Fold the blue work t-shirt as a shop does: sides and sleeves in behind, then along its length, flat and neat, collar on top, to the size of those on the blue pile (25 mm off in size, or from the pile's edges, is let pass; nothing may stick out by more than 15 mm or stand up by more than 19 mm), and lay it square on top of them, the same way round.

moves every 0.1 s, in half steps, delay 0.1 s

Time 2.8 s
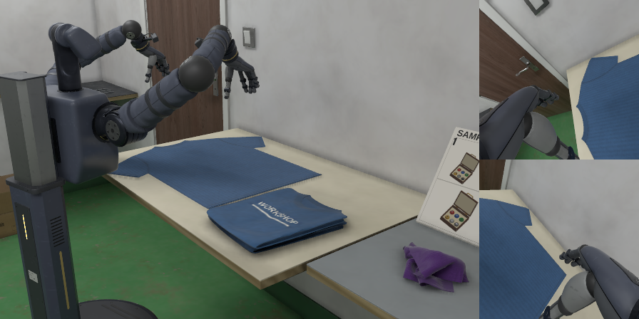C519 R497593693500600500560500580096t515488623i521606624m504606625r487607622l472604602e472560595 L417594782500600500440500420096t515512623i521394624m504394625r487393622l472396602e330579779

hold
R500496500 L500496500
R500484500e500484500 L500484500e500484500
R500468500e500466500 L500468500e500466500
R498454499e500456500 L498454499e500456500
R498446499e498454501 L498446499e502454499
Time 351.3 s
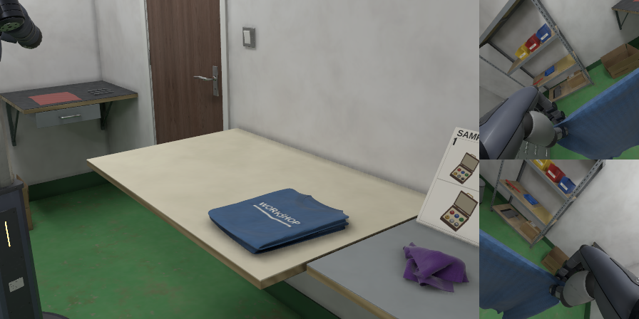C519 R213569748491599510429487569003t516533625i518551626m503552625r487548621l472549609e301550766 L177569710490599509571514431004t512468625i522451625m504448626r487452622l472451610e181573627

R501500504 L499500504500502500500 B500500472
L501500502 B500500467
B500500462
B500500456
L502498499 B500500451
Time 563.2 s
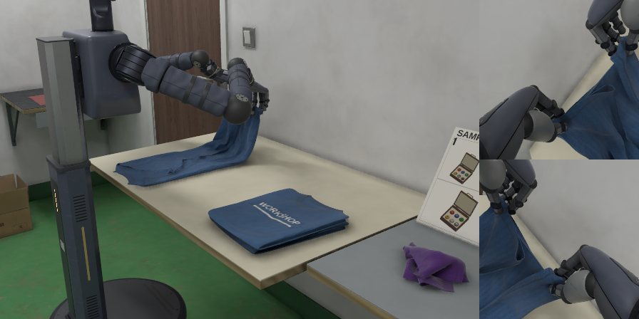C519 R512624753507600505560492580004t515534626i523553626m504553628r487548622l472549609e494598652 L489624791508600505403509477000t515461625i522447626m504449626r487453622l473452610e390590821

B456500501
L488492493 B448500501
B446500501
B449500501
B458500501
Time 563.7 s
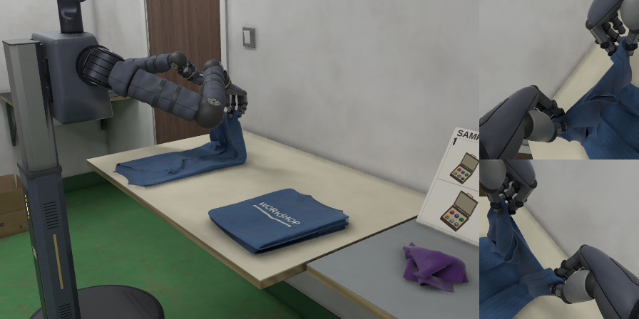C519 R488623737508599506559491580004t515534626i523553626m504553628r487548622l472549609e472598637 L464622775509599506403510477000t515461625i522447626m504449626r487453622l473452610e367590806

B472500501
R505504503 B487500500
hold
hold
hold
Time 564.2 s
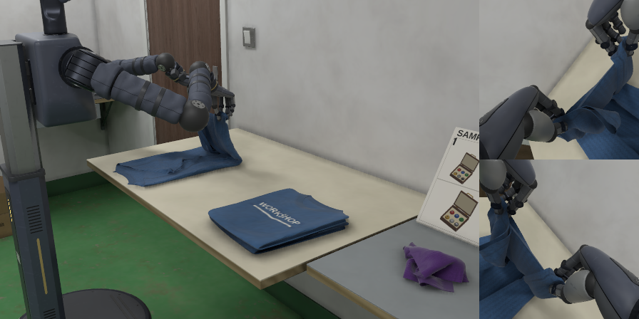C519 R482623734508600505559491580004t515534626i523553626m504553628r487548622l472549609e465598633 L459623772508600505403509476000t515461625i522447626m504449626r487453622l473452610e360590802

hold
hold
hold
hold
hold
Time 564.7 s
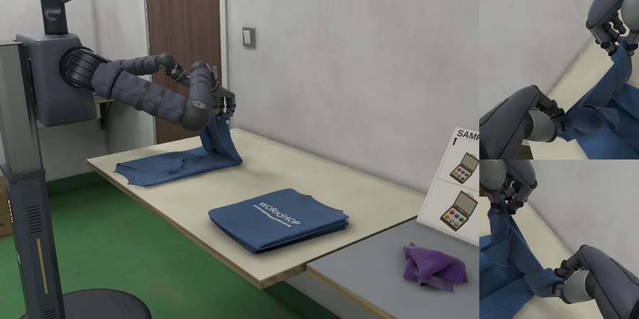C519 R482623734508600505560491580004t515534626i523553626m504553628r487548622l472549609e465598633 L459623772508600506403509477000t515461625i522447626m504449626r487453622l473452610e361590802

hold
hold
hold
R500494500 L500494500
R500484500e500484500 L500484500e500484500
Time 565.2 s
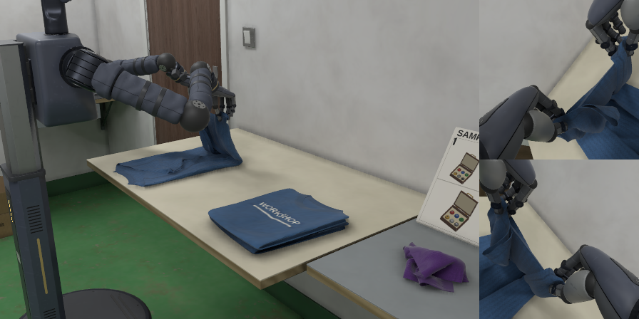C519 R482623734508600505560491580004t515534626i523553626m504553628r487548622l472549609e465597633 L459623772508600505403509477000t515461625i522447626m504449626r487453622l473452610e361589802

R500470500e500468500 L500470500e500468500
R499458498e500460500 L498458501e500460500
R499448498e502456501 L498448499e501456502
R500452500e502458501 L500452500e502458499
R500460500e500462500 L500460500e500462500
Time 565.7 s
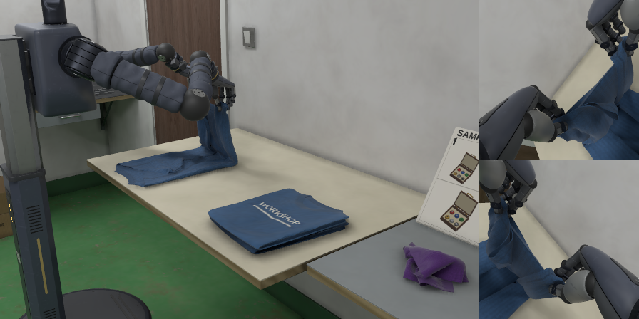C519 R482611734508600505560491580004t515534626i523553626m504553628r487548622l472549609e466587633 L459611772508600506403509477000t515461625i522447626m504449626r487453622l473452610e361579802

R500466500e498464499 L500466500e500464500
R500460500e500460500 L500462500e500460500
R500458500e500460500 L500460500e500460500
R499462498e500460500 L498460501e500460500
R499462498e499462498 L498462501e498462501
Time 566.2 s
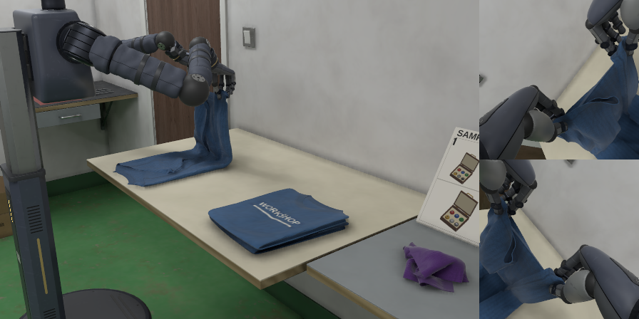C519 R482601734508600505560491580004t515534626i523553626m504553628r487548622l472549609e466576633 L459601772508600505403509477000t515461625i522447626m504449626r487453622l473452610e361568802

R500462500e500462500 L500462500e500462500
R500462500e500462500 L500462500e500462500
R500464500e500462500 L500464500e500462500
R500474500e498466499 L500474500e498466499
R500488500 L500488500
